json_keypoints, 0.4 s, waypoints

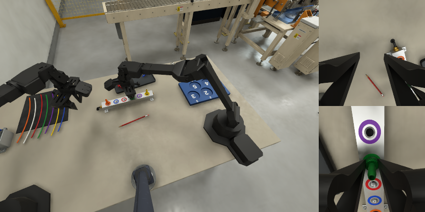R 424 -79 46, 0 0 -100, -99 10 0, 19. L 378 167 155, 0 -1 -100, 85 -52 1, 38. Camera -94 -29 657, 52 -23 -82, -40 -92 0
{"right": {"points": [424.1, -78.5, 166.5, 443.2, -80.8, 46.5, 404.8, -76.9, 46.5]}, "left": {"points": [377.9, 168.7, 274.7, 403.1, 151.8, 155.1, 353.9, 182.1, 154.4]}}

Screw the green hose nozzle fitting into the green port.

{"right": {"points": [424.5, -78.0, 166.8, 434.6, -92.4, 46.9, 414.1, -64.4, 46.8]}, "left": {"points": [378.5, 168.2, 274.6, 403.0, 151.8, 154.7, 353.9, 182.0, 154.4]}}
